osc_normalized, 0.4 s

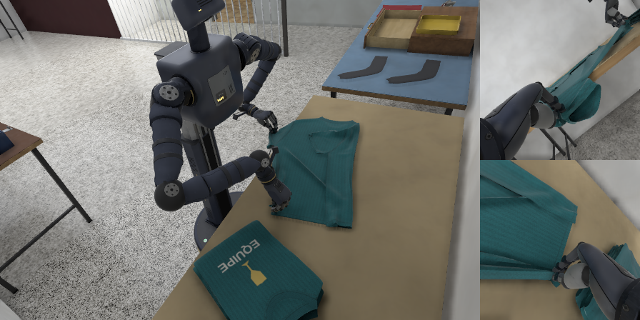R 422 -146 53, -30 -3 -95, 95 11 -30, 0, tips 16 38 126, 22 52 126, 8 51 126, -12 47 122, -28 49 109. L 117 300 -9, 62 -6 -78, -78 8 -62, 0, tips 6 -51 119, 21 -47 124, 4 -60 131, -11 -42 119, -28 -49 109. Base. Camera 858 -745 942, -52 54 -66, 79 59 -15

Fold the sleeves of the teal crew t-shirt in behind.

[-0.002, 0.000, -0.001, 0.000, 0.000, 0.000, 1.00, 0.000, 0.000, 0.000, 0.000, 0.000, 0.000, 0.000, 0.000, 0.000, 0.000, 0.000, 0.000, 0.000, 0.000, 0.000, 0.018, 0.000, -0.076, 0.000, 0.000, 0.000, 0.99, 0.000, 0.000, 0.000, 0.000, 0.000, 0.000, 0.000, 0.000, 0.000, 0.000, 0.000, 0.000, 0.000, 0.000, 0.000, 0.000, 0.000, 0.000]
